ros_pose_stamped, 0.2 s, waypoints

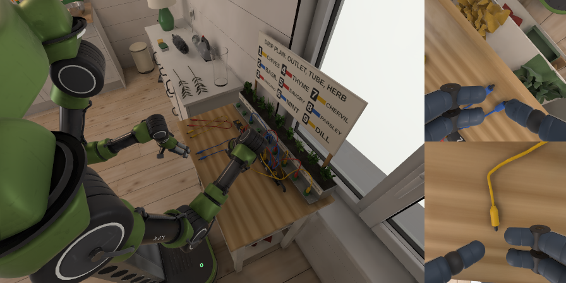R 464 51 841, -7 -1 -100, 21 -98 0, 18, tips 0 -18 129, 12 17 130, -12 17 131. L 272 211 840, 45 -22 -86, -52 72 -46, 17, tips 0 18 130, 12 -17 130, -12 -17 130. Base. Camera 243 -390 1608, 18 62 -77, 92 -38 -9
right_pose: {position: {x: 0.4638, y: 0.0506, z: 0.8407}, orientation: {x: 0.994, y: 0.105, z: -0.035, w: 0.004}}
right_gripper: {position: 0.0181}
right_thumb: {thumb_x: 0.0000, thumb_y: -0.0182, thumb_z: 0.1295}
right_index: {index_x: 0.0115, index_y: 0.0168, index_z: 0.1303}
right_middle: {middle_x: -0.0115, middle_y: 0.0171, middle_z: 0.1305}
left_pose: {position: {x: 0.2724, y: 0.2111, z: 0.8398}, orientation: {x: -0.325, y: 0.909, z: -0.185, w: 0.183}}
left_gripper: {position: 0.0173}
left_thumb: {thumb_x: 0.0000, thumb_y: 0.0177, thumb_z: 0.1295}
left_index: {index_x: 0.0115, index_y: -0.0167, index_z: 0.1304}
left_middle: {middle_x: -0.0115, middle_y: -0.0167, middle_z: 0.1303}
base: {forward: 0.0000, left: 0.0000, turn_left: 0.000}

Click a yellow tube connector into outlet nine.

right_pose: {position: {x: 0.4639, y: 0.0504, z: 0.8406}, orientation: {x: 0.994, y: 0.105, z: -0.035, w: 0.004}}
right_gripper: {position: 0.0180}
right_thumb: {thumb_x: 0.0000, thumb_y: -0.0177, thumb_z: 0.1292}
right_index: {index_x: 0.0115, index_y: 0.0166, index_z: 0.1303}
right_middle: {middle_x: -0.0115, middle_y: 0.0164, middle_z: 0.1305}
left_pose: {position: {x: 0.2715, y: 0.2111, z: 0.8394}, orientation: {x: -0.321, y: 0.912, z: -0.180, w: 0.180}}
left_gripper: {position: 0.0176}
left_thumb: {thumb_x: 0.0000, thumb_y: 0.0180, thumb_z: 0.1290}
left_index: {index_x: 0.0115, index_y: -0.0169, index_z: 0.1303}
left_middle: {middle_x: -0.0115, middle_y: -0.0169, middle_z: 0.1303}
base: {forward: 0.0000, left: 0.0002, turn_left: 0.000}
